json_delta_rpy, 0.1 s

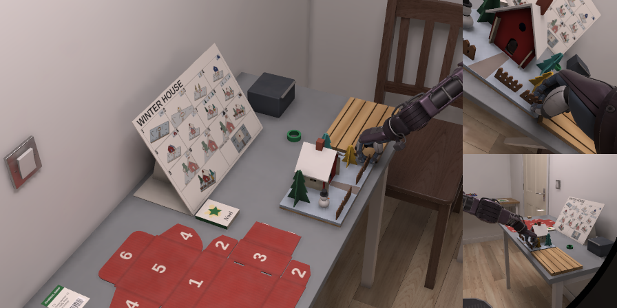R 481 -237 38, 5 -1 -100, 100 -1 5, 10, tips 12 28 104, 20 50 105, 5 50 105, -8 34 48, -18 34 44. Base. Camera 95 1184 1242, 39 -67 -63, -88 -46 -5

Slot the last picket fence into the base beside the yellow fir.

{"arm": {"grip": 0.17, "thumb": {"thumb_x": 0.5, "thumb_y": 1.2, "thumb_z": -0.1}, "ring": {"ring_x": 0.0, "ring_y": 0.4, "ring_z": 1.6}, "little": {"little_x": -0.5, "little_y": 0.5, "little_z": 1.1}}}
